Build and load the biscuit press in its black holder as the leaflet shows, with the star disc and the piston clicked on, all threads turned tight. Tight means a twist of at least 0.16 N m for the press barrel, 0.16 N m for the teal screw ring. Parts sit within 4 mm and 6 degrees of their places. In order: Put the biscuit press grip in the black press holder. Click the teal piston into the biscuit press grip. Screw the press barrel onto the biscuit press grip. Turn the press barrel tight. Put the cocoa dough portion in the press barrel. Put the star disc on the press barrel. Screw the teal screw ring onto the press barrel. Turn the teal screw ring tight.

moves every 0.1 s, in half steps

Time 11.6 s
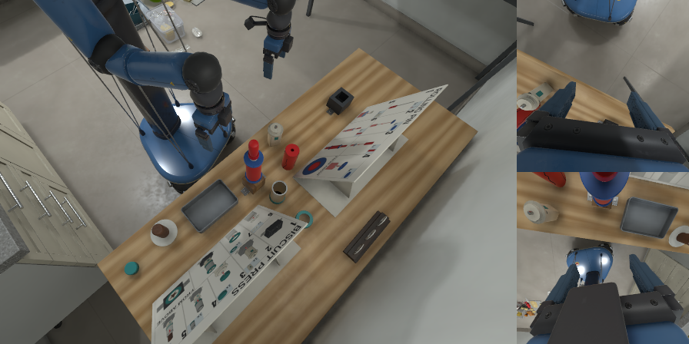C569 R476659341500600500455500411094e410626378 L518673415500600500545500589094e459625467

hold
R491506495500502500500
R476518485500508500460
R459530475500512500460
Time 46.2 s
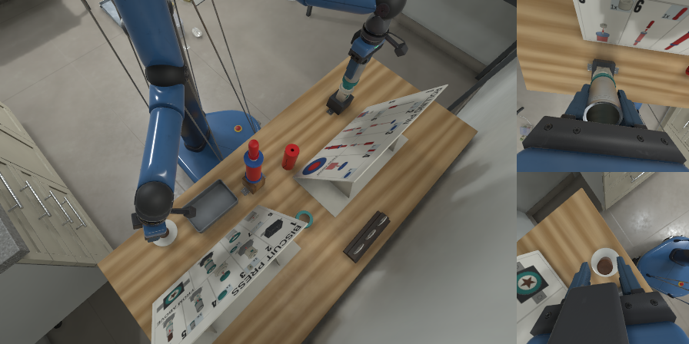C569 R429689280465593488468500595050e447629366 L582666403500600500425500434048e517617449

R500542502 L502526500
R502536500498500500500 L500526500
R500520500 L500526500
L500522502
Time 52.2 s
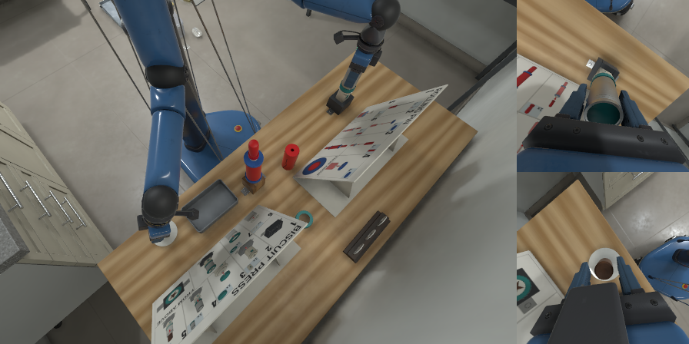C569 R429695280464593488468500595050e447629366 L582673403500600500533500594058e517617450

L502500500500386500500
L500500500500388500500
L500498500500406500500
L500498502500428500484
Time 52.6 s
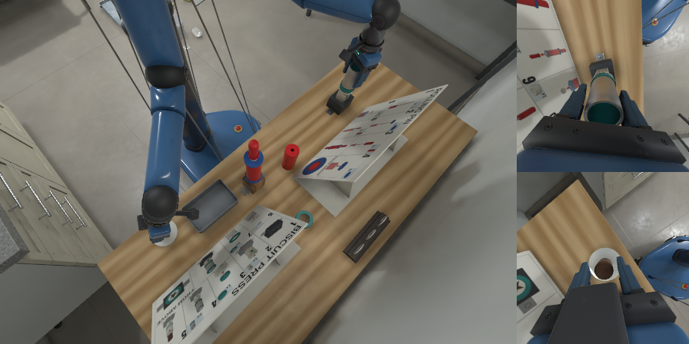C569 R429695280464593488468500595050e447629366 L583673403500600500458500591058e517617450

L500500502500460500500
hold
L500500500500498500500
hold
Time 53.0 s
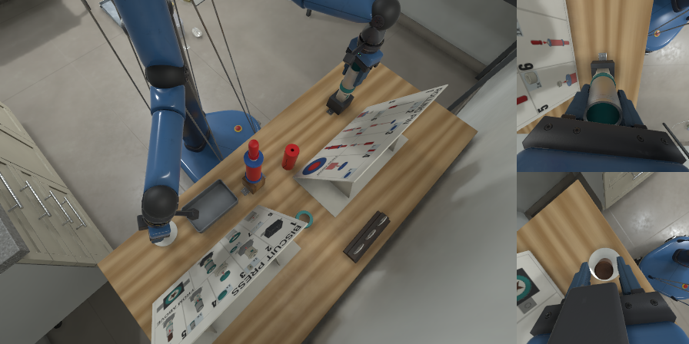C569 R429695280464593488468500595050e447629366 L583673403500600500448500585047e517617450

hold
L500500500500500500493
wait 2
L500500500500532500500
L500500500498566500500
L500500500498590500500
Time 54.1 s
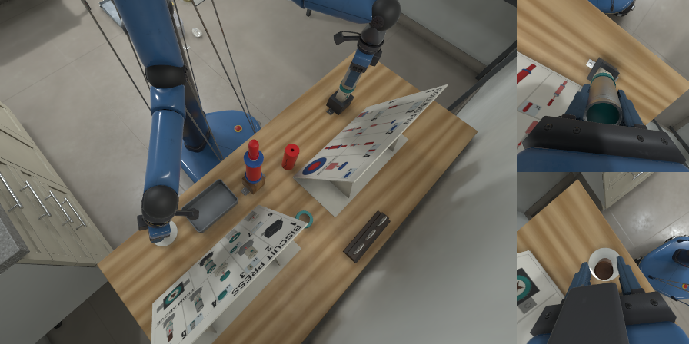C569 R429695280464593488468500595050e447629366 L582674403500600500551500586047e517617449

L500500500500612500500
L500500498500612500500
L500500500500612500500
L498500500500612500500
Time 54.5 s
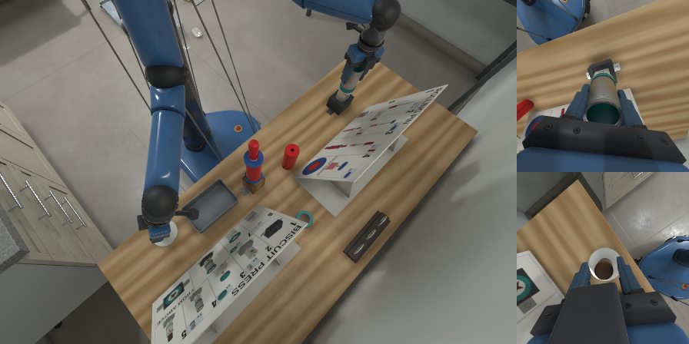C569 R429695280464593488468500595050e447629366 L582674403499600500598501518047e518617449

L500500500500612500500
L500500500500612500500
L500500502498612500500
L500500502498612498500
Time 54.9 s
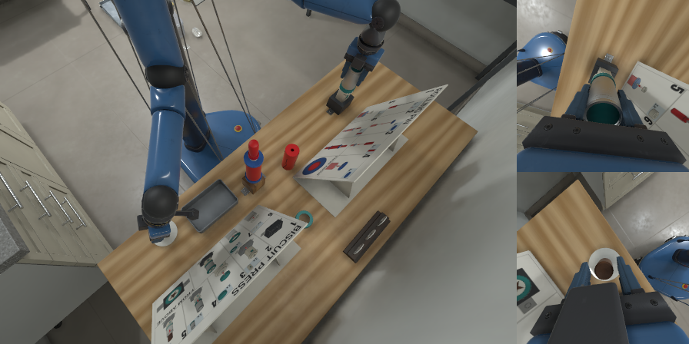C569 R429695280464593488468500595050e447629366 L582674403499600500577501436047e517617449

L500500500500608498500
L500500500500590498500
L500500500500570500500
L500500500500556500500
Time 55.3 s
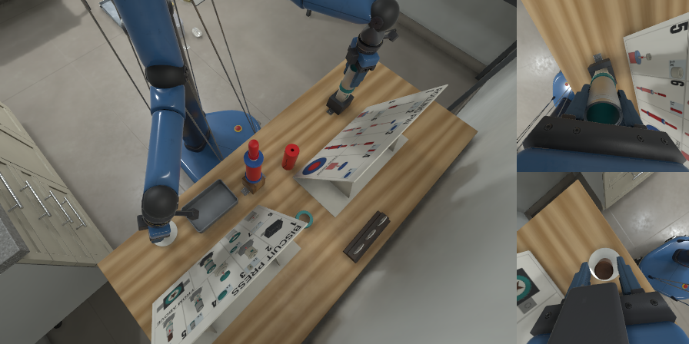C569 R429695280464593488468500595050e447629366 L582674403500600500519500402047e517617450

L500500500500548500500
L500500500500540500500
L500500500500532500500
L502500500500524500500
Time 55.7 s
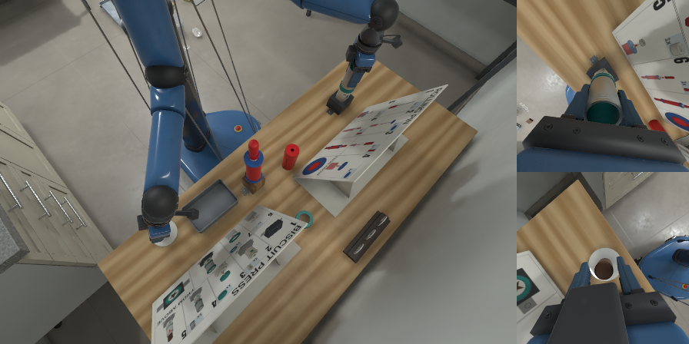C569 R429695280464593488468500595050e447629366 L582674403500600500492500400048e517618450

hold
hold
L500500500500506500512
hold
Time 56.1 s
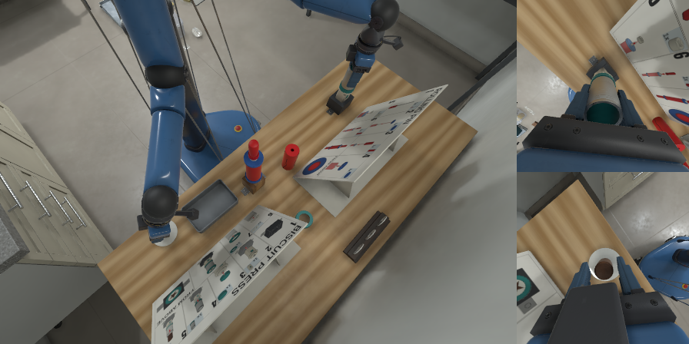C569 R429695280464593488468500595050e447629366 L582674403500600500488500401048e517618450

hold
hold
hold
hold
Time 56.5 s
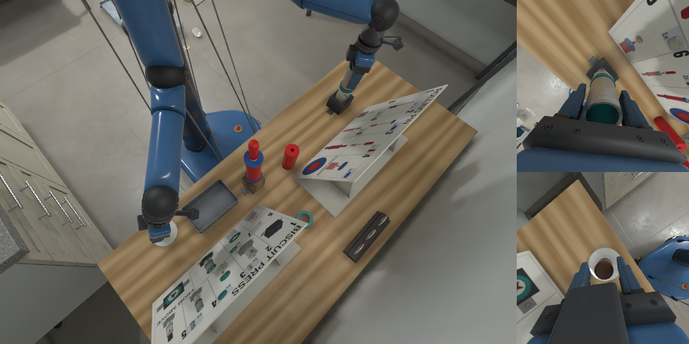C569 R429695280464593488468500595050e447629366 L582674403500600500486500401060e517618450

hold
R500498500500500500479
hold
R500500500
hold
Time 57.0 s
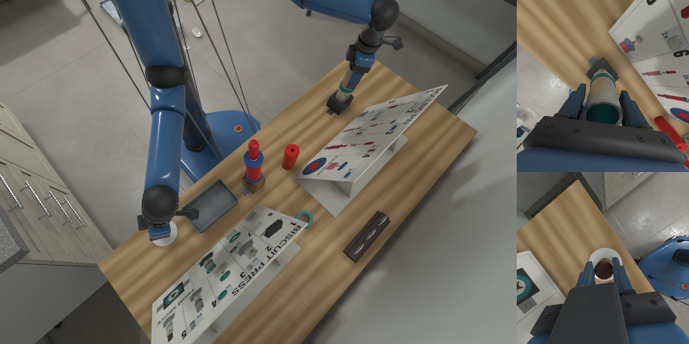C569 R429695280464593488468500595033e447629366 L582674403500600500486500401060e517618450

hold
hold
hold
hold
R502482500 L500472500
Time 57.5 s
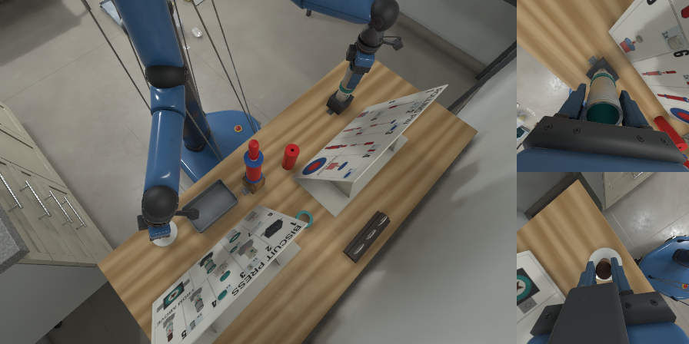C569 R429695280464593488468500595030e447629366 L582674403500600500486500401060e517618450

R510466501502498498500 L500444500498500498500
R534458502502492496500 L498434502491500493500
R562454505505486495500 L489438505485500488500
R591452511507482491500 L481452510485500488500
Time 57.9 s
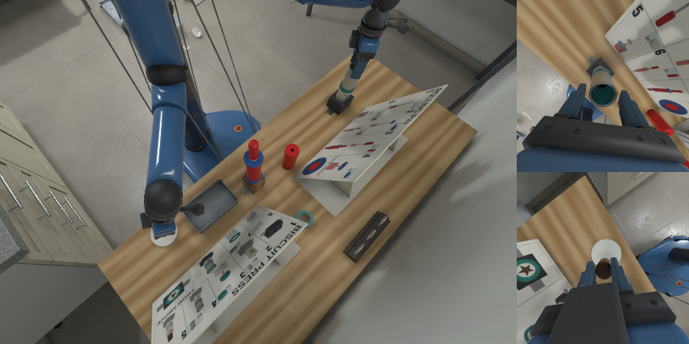C569 R437686280467594488462499593030e447629367 L581661403505600494486494401060e514620452

R613454513509478489500 L470472515487502490500
R621458514509474489500 L460498513487502488500
R625460517509470489500 L453520509486502486511
R625462519511468489500 L442548499480506484500
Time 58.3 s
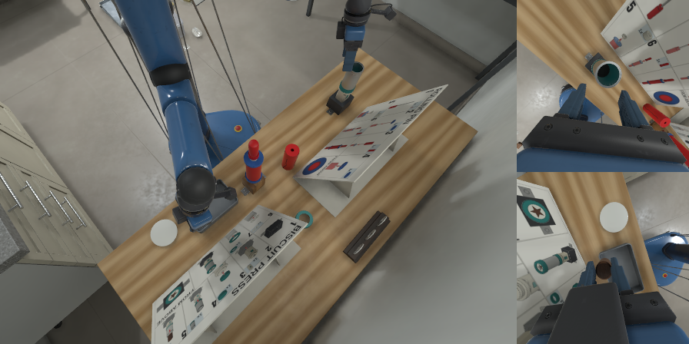C569 R463677284477597489445497583030e450629365 L573659406514597483483485402060e502625460

R624462521511464489500 L433572490475508477500
R624462527509458489500 L435588474471510472500
R623464531509452489500 L440594461471512470500
R623466535509442489500 L448596448471514468500
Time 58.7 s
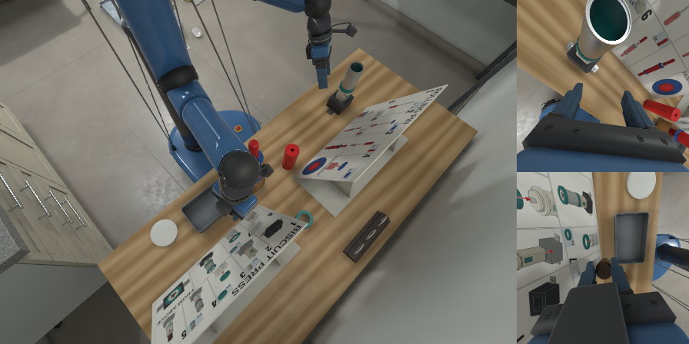C569 R490668289487599490421496562030e455628360 L559678401530588462472471409071e481629475

R624468541507434489500 L457592439474518465500
R621470548505428491500 L471576440482520468500
R616474560501426492500 L480556451489518473500
R608474571499430490500 L489528471494510483500
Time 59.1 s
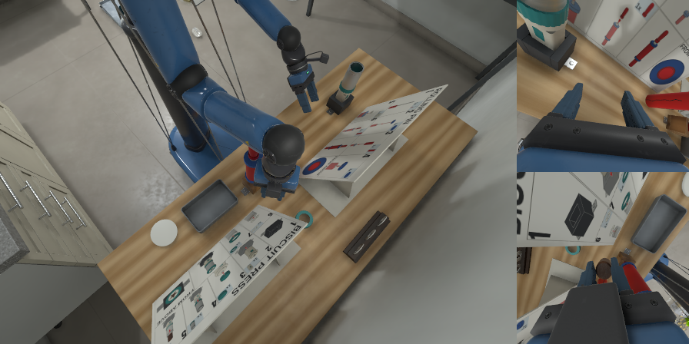C569 R517662300499599490401500513030e462627359 L552694388543572446452468418071e478629479

R599474582497434490500
R588474591493442491500
R581474598493452491500
R576474604493458491500
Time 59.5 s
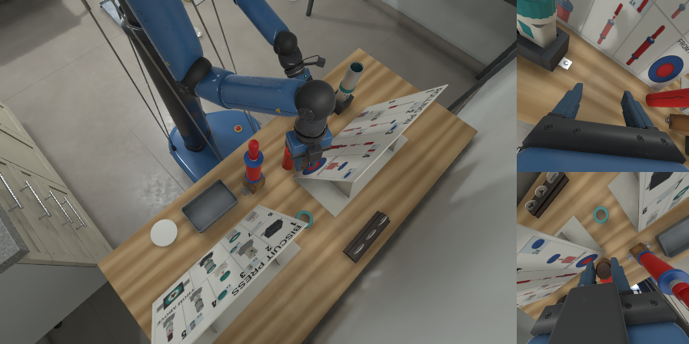C569 R537656320510599487405506469030e465627363 L551695387544571445451468419071e478629479

R572474607493460491500
R570474609495462493500
R568472609495464493500
R566472610495464493500
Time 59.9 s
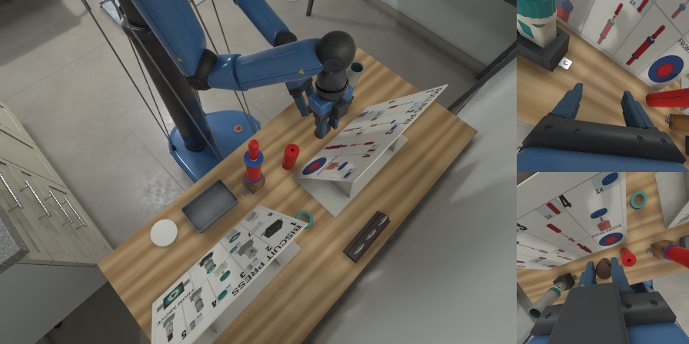C569 R552650344519597486418508443030e470626368 L551695387544571445451468419071e478629479

R564472610495464493500 L500500500
R564472610493466493500
R563474612493466495500
R561476614493466495500
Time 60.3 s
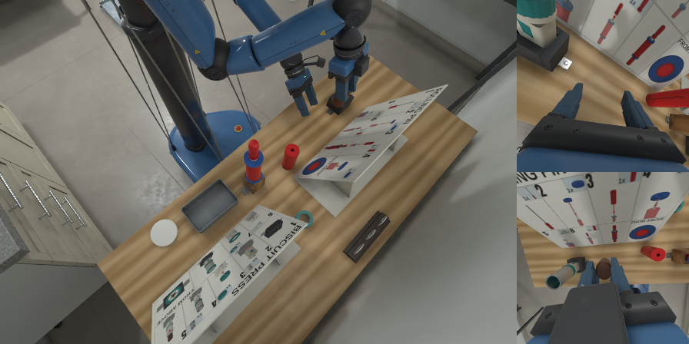C569 R566645368526596487437506423030e479623374 L551695387544571445451468419071e478629479

R561478614493466493500
R561486612493466493500
R560494608491468495500
R550500592493474495500
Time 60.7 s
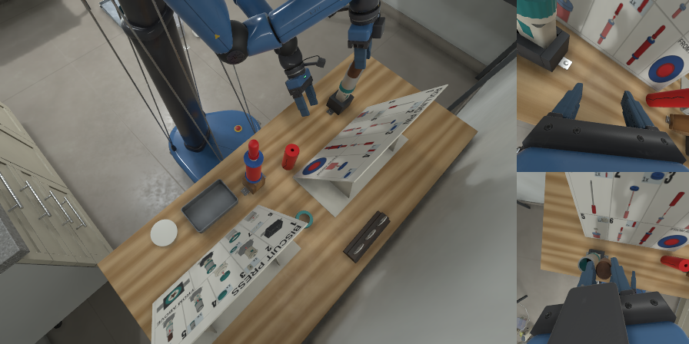C569 R579642393533594488459502409030e489618383 L551695387544571445451468419071e478629479

R536504569495480495500
R518504536496488498500
R505502511
hold
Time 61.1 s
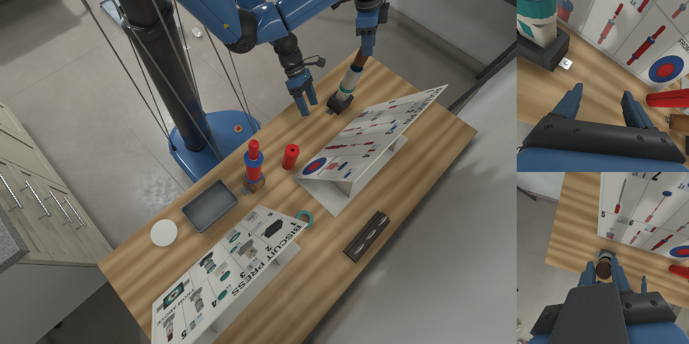C569 R584643403536593488468500405030e492616387 L551695387544571445451468419071e478629479

hold
R500518498
R500538498
R498550498
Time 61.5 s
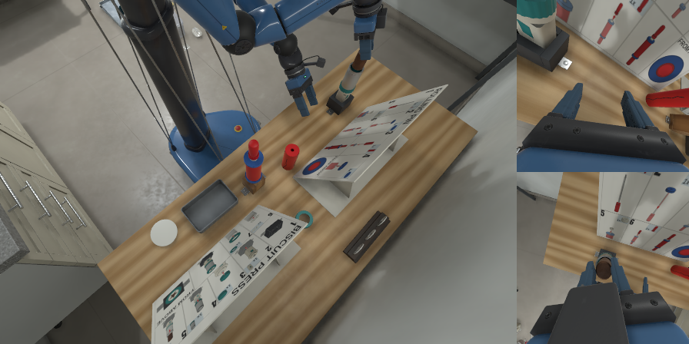C569 R584647402536593488468500405030e491617387 L551695387544571445451468419071e478629479

R500552500
R500546500
R498534500
R498520500
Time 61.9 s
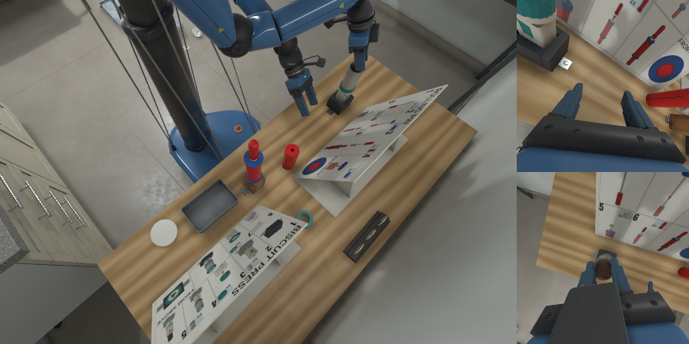C569 R584657402536593488468500405030e488618386 L551695387544571445451468419071e478629479

R500510500500500500514
hold
hold
hold
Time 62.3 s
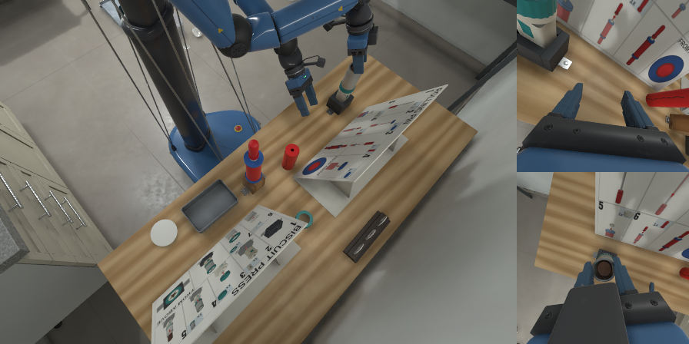C569 R584659402536593488467500405044e488618386 L551695387544571445451468419071e478629479

hold
hold
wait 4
R498500502
hold
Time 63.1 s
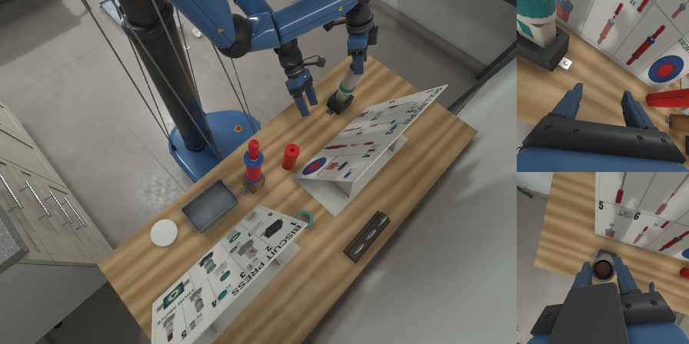C569 R584659402536593488468500405044e488618386 L551695387544571445451468419071e478629479

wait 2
R500498500500500500503
hold
R500492500 L495496507497492508500
R500478496502502500500 L486490518493476523500
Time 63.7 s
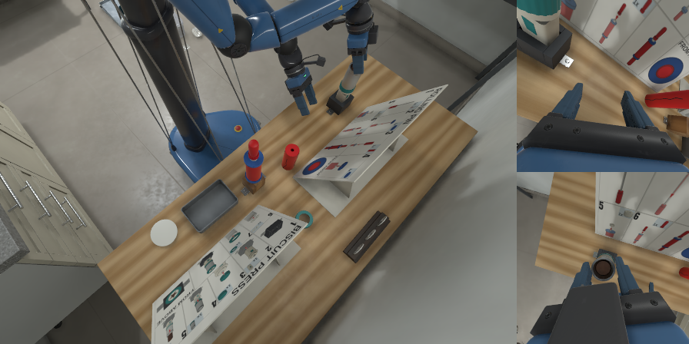C569 R584657402536593488467500405047e488618386 L551695388543572446457464417071e478629479

R500466484504506500500 L474482529489456541500
R496464465504510500500 L467474538488438555500
R495462437506516501500 L462470546487428559500
R493460407508522501500 L460468550489422559500
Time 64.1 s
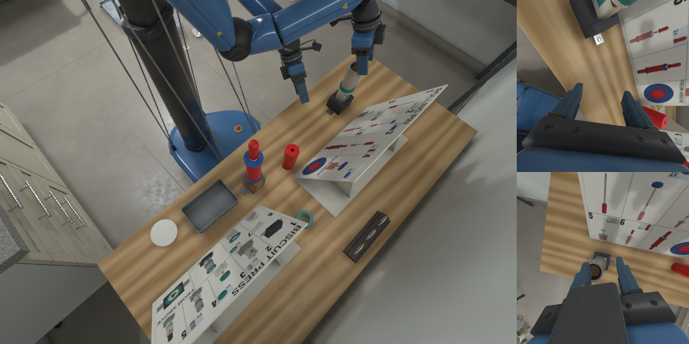C569 R584649392534593489458504409047e489618383 L543689398535584457517450415071e474628484

R493460386510524503505 L458470549491418557500
R492462378510526503500 L460470548494414554500
R492464378510528503500 L460470550498412550500
R492466378510528503500 L460468550501410546500
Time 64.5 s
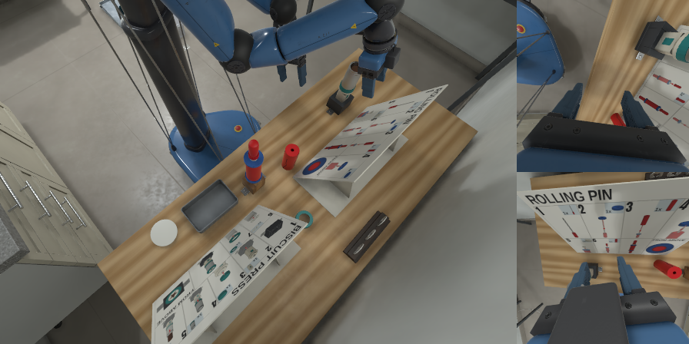C569 R582641365530595490440510420052e491618373 L534682409522594473581467452071e471628487

R494468380508526503500 L460466550505408541500
R492470380508526503500 L460466552508408537500
R492470378508524503500 L460468550510408533500
R492470378508524503500 L460470548513408530500
